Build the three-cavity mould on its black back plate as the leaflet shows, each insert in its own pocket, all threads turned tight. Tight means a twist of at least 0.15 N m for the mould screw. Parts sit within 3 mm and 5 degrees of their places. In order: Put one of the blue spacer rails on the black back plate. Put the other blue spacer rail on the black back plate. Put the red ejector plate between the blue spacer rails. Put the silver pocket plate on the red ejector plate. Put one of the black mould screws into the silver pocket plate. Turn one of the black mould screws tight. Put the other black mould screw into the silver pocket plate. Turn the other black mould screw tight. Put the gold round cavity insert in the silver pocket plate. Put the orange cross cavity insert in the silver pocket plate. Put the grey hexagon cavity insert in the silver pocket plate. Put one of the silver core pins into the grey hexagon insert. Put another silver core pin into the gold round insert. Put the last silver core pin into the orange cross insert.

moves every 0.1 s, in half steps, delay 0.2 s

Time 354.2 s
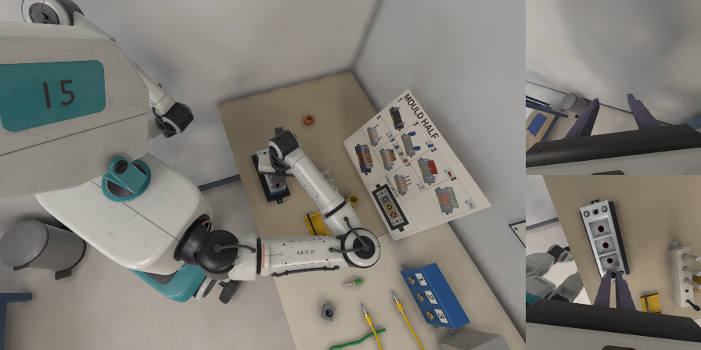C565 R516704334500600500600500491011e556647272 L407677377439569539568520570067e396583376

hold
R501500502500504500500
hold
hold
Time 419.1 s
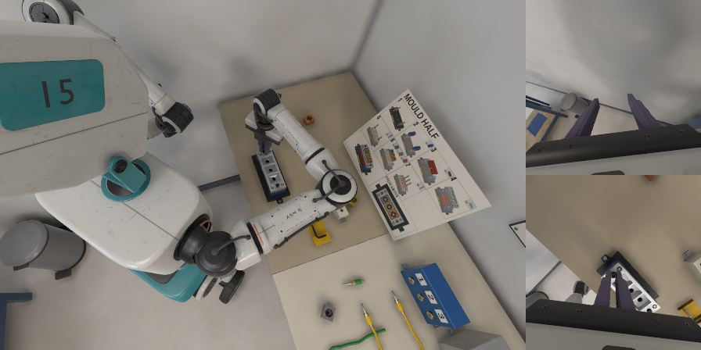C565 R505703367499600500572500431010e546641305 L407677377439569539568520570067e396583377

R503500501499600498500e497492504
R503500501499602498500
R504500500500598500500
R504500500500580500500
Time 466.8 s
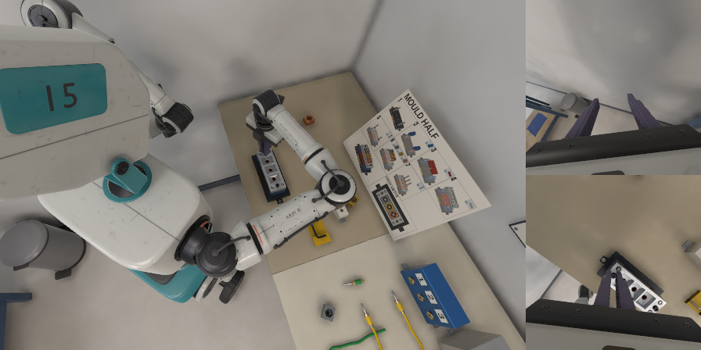C565 R505704367500600500576500435011e546642305 L407677377439569539568520570067e395584376

R501500502500502500500
R501500502500504500500
hold
hold
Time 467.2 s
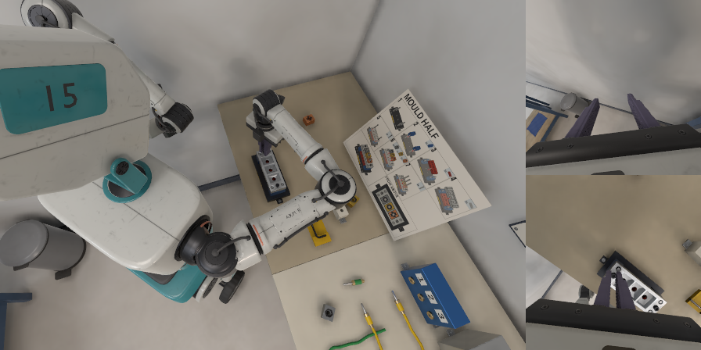C565 R505704368500600500575500434011e546642305 L407677377439569539568520570067e395584376

R501500502502500499500
R501500502502496499500
hold
R501500502500496500500
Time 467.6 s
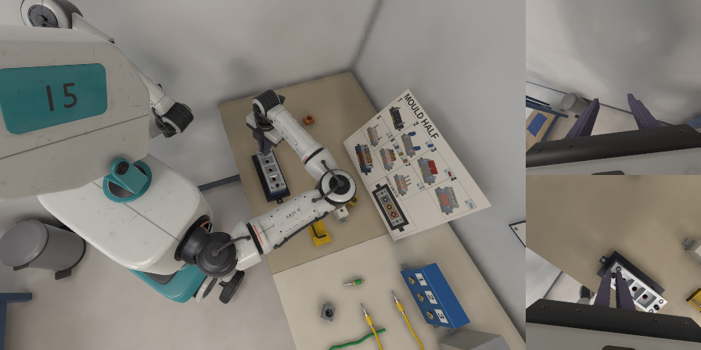C565 R505704368500600500575500434011e546642305 L407677377439569539568520570067e395584376

hold
hold
R501500502500502500500
hold
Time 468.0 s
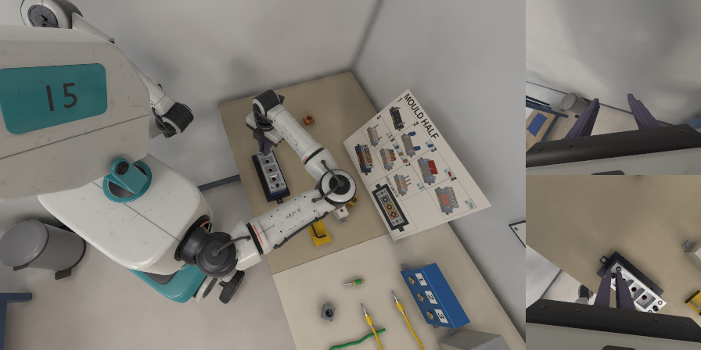C565 R505704368500600500576500435011e546642305 L407677377439569539568520570067e395584376

hold
R501500502502502499500
hold
R501500502500502500500
hold
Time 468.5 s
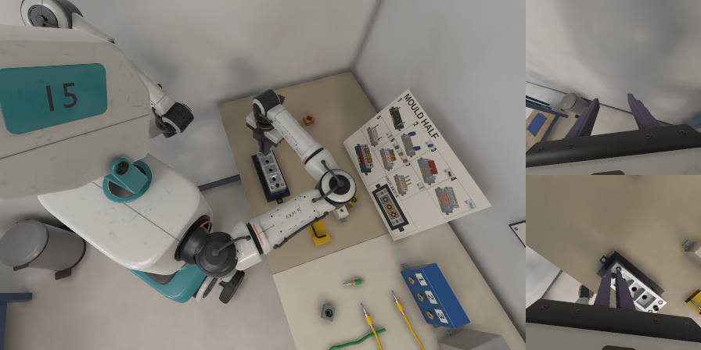C565 R505704368500600500575500434011e546642305 L407677377439569539568520570067e395584376

R501500502500502500500
hold
R501500502502502499500
hold
R501500502500502500500
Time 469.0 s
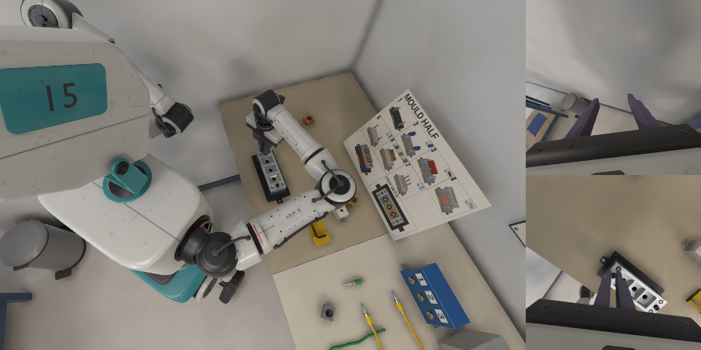C565 R505704368500600500575500433011e546642305 L407677377439569539568520570067e395584376

R501500502500504500500
hold
hold
hold
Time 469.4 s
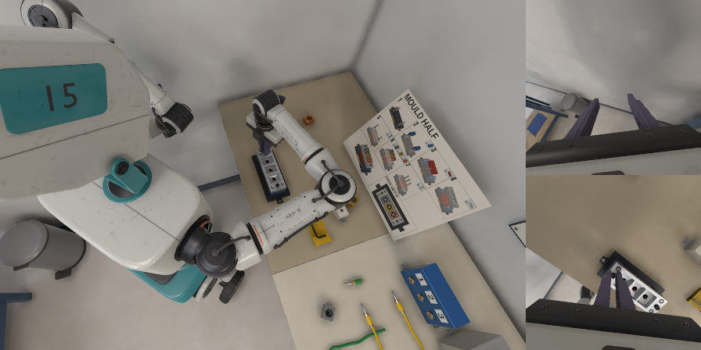C565 R505704368500600500574500432011e546642305 L407677377439569539568520570067e395584376

R501500502500502500500
hold
R501500502502502499500
R500500500502502499500
hold
R501500502500502500500
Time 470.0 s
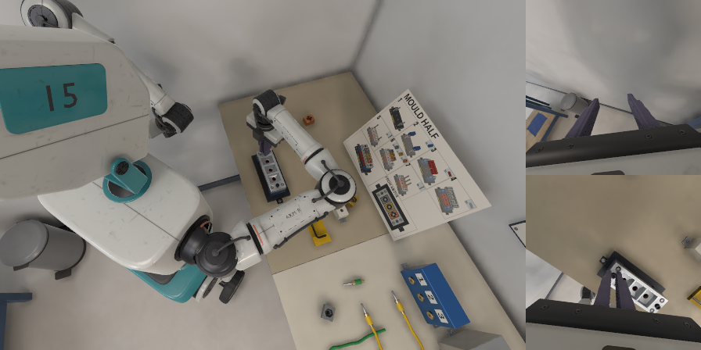C565 R505704368500600500573500431011e546642305 L407677377439569539568520570067e395584376

R501500502500504500500
hold
hold
R500500500500502500500
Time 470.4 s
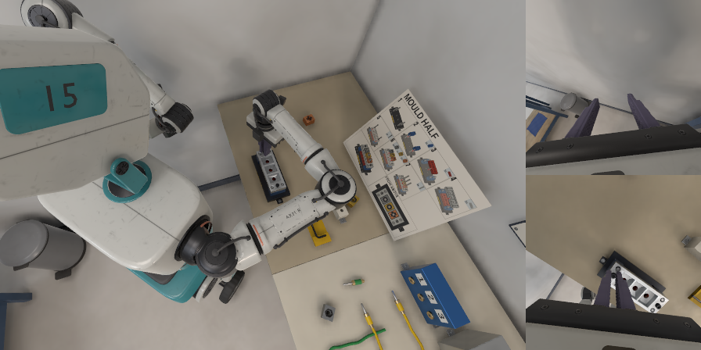C565 R505704368500600500571500430011e546642305 L407677377439569539568520570067e395584376

hold
R500500500500502500500
hold
R501500502500504500500
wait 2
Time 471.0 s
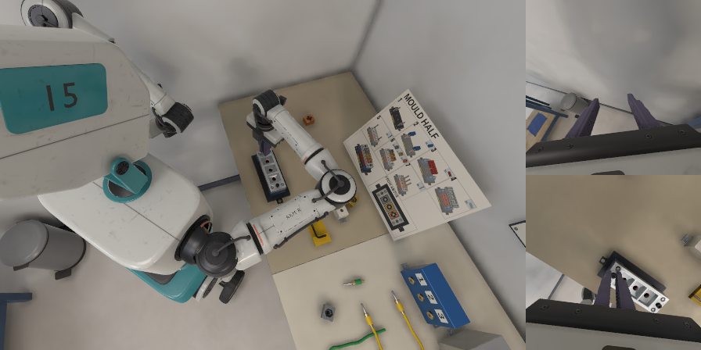C565 R505704368500600500571500429011e546642305 L407677377439569539568520570067e395584376

hold
R500500500500504500500
hold
hold
hold
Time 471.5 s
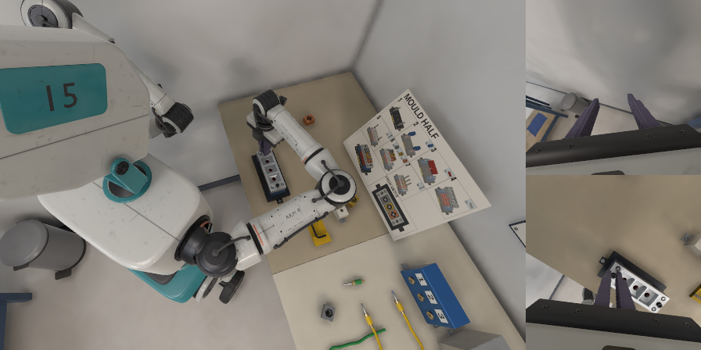C565 R505704368500600500569500428011e546642305 L407677377439569539568520570067e395584376

R501500502500502500500
hold
R500500500500504500500
hold
hold
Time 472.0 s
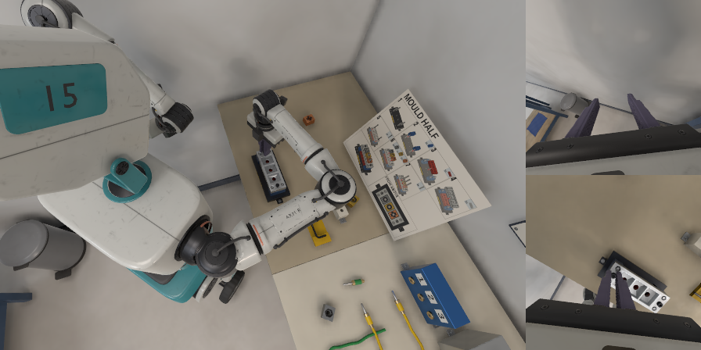C565 R505704368500600500568500427011e546642305 L407677377439569539568520570067e395584376

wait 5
R500500500500502500500
hold
hold
R500500500500502500500
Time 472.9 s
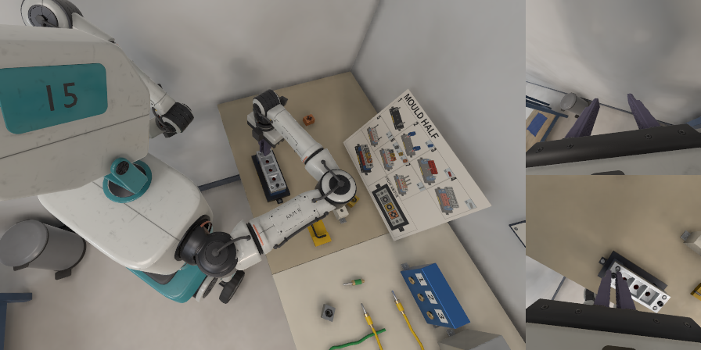C565 R505704368500600500567500426011e546642305 L407677377439569539568520570067e395584376

hold
R500500500500504500500
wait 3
R501500502500504500500
hold
R500500500502504499500
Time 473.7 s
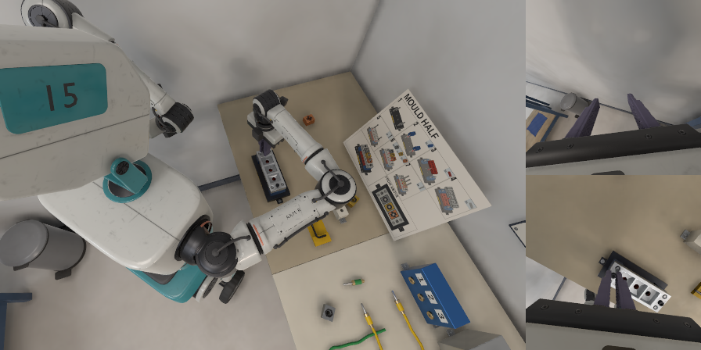C565 R505704368500600500566500425011e546642305 L407677377439569539568520570067e395584376

hold
R500500500500504500500
hold
hold
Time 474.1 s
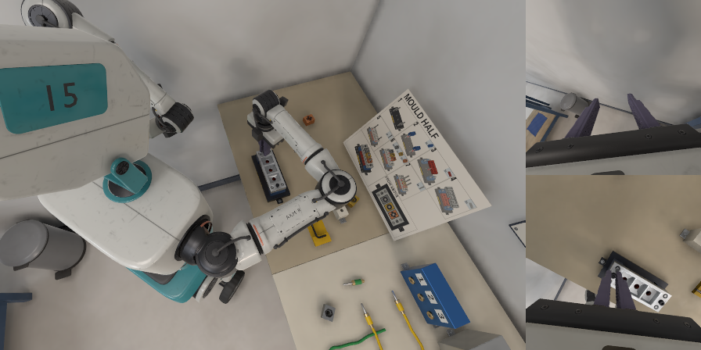C565 R505704368500600500565500424011e546642305 L407677377439569539568520570067e395584376

hold
R500500500500504500500
hold
R500500500500504500500
hold
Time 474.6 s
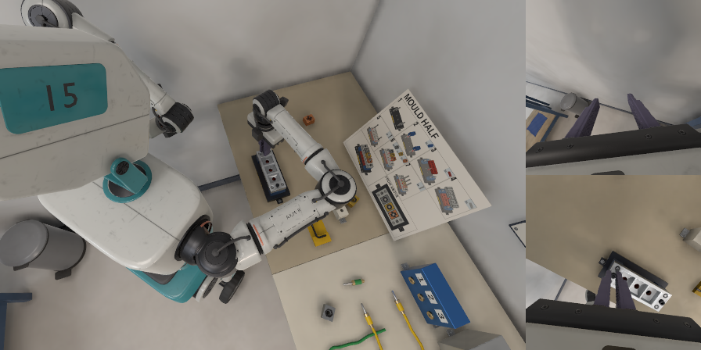C565 R505704368500600500564500423011e546642305 L407677377439569539568520570067e395584376

hold
R500500500500504500500
hold
hold
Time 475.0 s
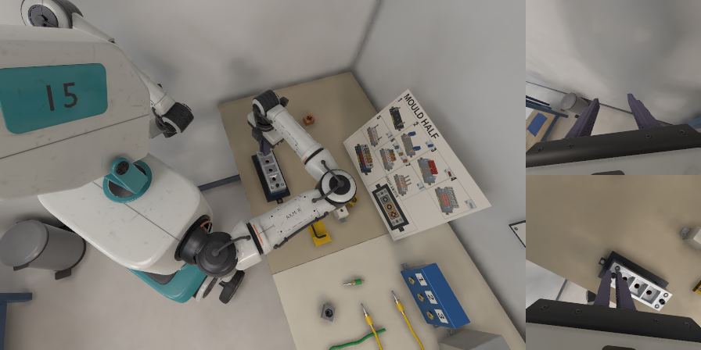C565 R505704368500600500563500422011e546642305 L407677377439569539568520570067e395584376

R500500500500504500500
hold
hold
R500500500500504500500
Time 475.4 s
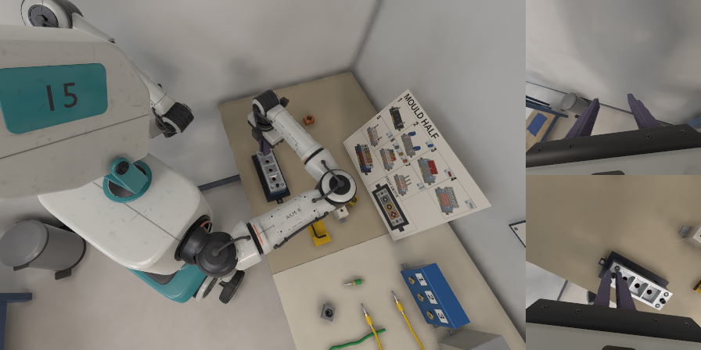C565 R505704368500600500562500422011e546642305 L407677377439569539568520570067e395584376

hold
hold
R501500502500504500500
hold
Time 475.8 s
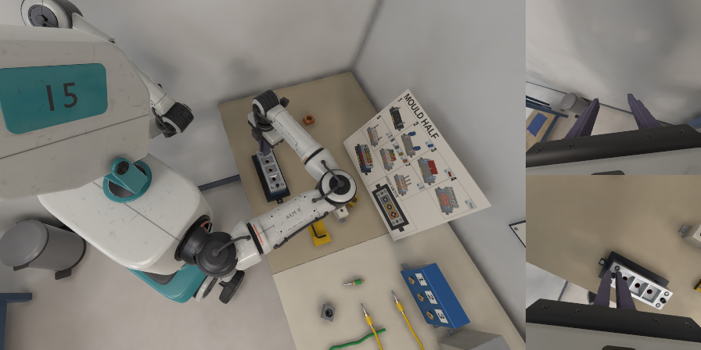C565 R505704368500600500562500421011e546642305 L407677377439569539568520570067e395584376

hold
hold
R500500500500504500500
hold
hold
